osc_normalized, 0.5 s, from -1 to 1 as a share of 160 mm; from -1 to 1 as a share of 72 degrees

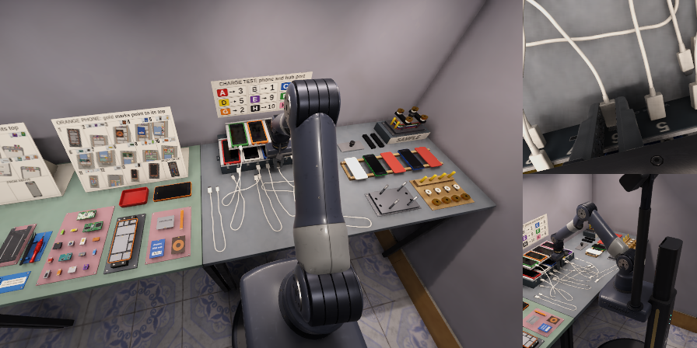R 585 -47 36, -2 0 -100, -1 100 0, 15. Base. Head -11 52. Camera 14 139 735, 60 -12 -79, -19 -98 0

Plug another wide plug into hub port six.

[0.018, -0.001, 0.003, 0.000, 0.000, 0.000, 0.99, -0.002, 0.000, 0.000, 0.000, 0.000]
